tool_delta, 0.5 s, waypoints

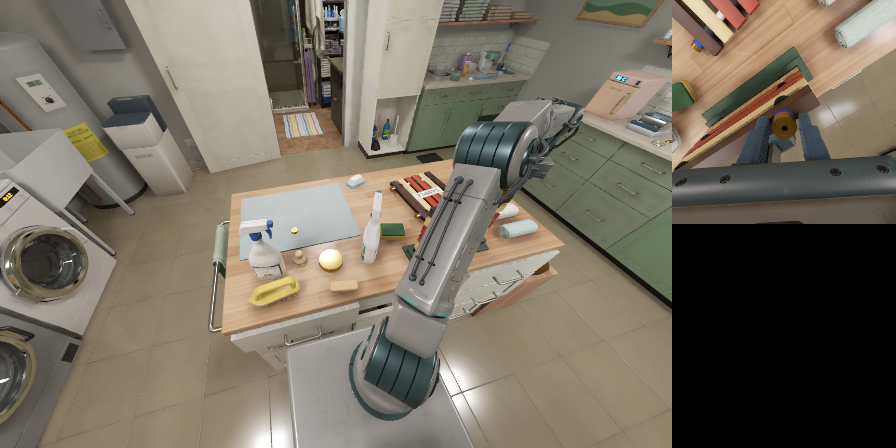R 528 452 546, 0 100 0, 97 0 -26, 31. Base. Head -14 48. Camera 726, 0 74 67, 100 0 0

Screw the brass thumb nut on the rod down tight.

R500500499500500373500 B500500500
